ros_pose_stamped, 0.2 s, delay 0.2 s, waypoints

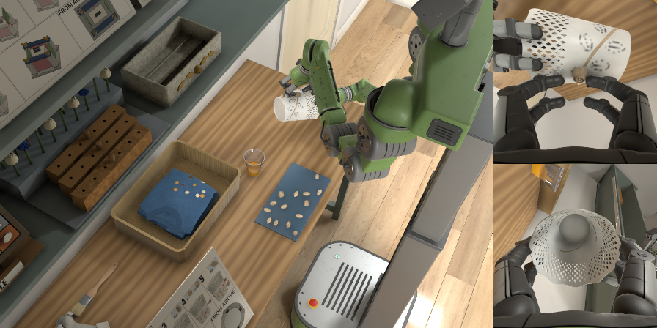R 437 -246 162, 57 81 14, -49 20 85, 112, tips 19 -65 147, 18 63 147, -18 64 147, -18 -62 147. L 482 -220 232, 27 -20 -94, 57 82 -1, 28, tips 18 22 131, 18 -22 131, -18 -22 130, -18 21 131. Base. Camera -22 1138 1606, 28 -55 -78, -87 -49 3
right_pose: {position: {x: 0.4370, y: -0.2463, z: 0.1615}, orientation: {x: 0.025, y: 0.655, z: 0.633, w: 0.412}}
right_gripper: {position: 0.1120}
right_thumb: {thumb_x: 0.0188, thumb_y: -0.0645, thumb_z: 0.1470}
right_index: {index_x: 0.0184, index_y: 0.0635, index_z: 0.1471}
right_middle: {middle_x: -0.0184, middle_y: 0.0635, middle_z: 0.1470}
right_ring: {ring_x: -0.0184, ring_y: -0.0625, ring_z: 0.1471}
left_pose: {position: {x: 0.4817, y: -0.2200, z: 0.2319}, orientation: {x: 0.294, y: 0.940, z: -0.057, w: 0.164}}
left_gripper: {position: 0.0281}
left_thumb: {thumb_x: 0.0183, thumb_y: 0.0218, thumb_z: 0.1309}
left_index: {index_x: 0.0184, index_y: -0.0223, index_z: 0.1309}
left_middle: {middle_x: -0.0184, middle_y: -0.0217, middle_z: 0.1305}
left_ring: {ring_x: -0.0184, ring_y: 0.0214, ring_z: 0.1307}
base: {forward: 0.0000, left: 0.0000, turn_left: 0.000}

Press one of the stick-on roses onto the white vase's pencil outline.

right_pose: {position: {x: 0.4372, y: -0.2458, z: 0.1617}, orientation: {x: 0.022, y: 0.655, z: 0.631, w: 0.415}}
right_gripper: {position: 0.0970}
right_thumb: {thumb_x: 0.0183, thumb_y: -0.0336, thumb_z: 0.1500}
right_index: {index_x: 0.0184, index_y: 0.0215, index_z: 0.1481}
right_middle: {middle_x: -0.0174, middle_y: 0.0246, middle_z: 0.1480}
right_ring: {ring_x: -0.0184, ring_y: -0.0275, ring_z: 0.1481}
left_pose: {position: {x: 0.4895, y: -0.2098, z: 0.2397}, orientation: {x: 0.288, y: 0.941, z: -0.057, w: 0.165}}
left_gripper: {position: 0.0284}
left_thumb: {thumb_x: 0.0183, thumb_y: 0.0218, thumb_z: 0.1308}
left_index: {index_x: 0.0184, index_y: -0.0220, index_z: 0.1306}
left_middle: {middle_x: -0.0184, middle_y: -0.0217, middle_z: 0.1301}
left_ring: {ring_x: -0.0184, ring_y: 0.0209, ring_z: 0.1298}
base: {forward: 0.0003, left: -0.0003, turn_left: 0.000}
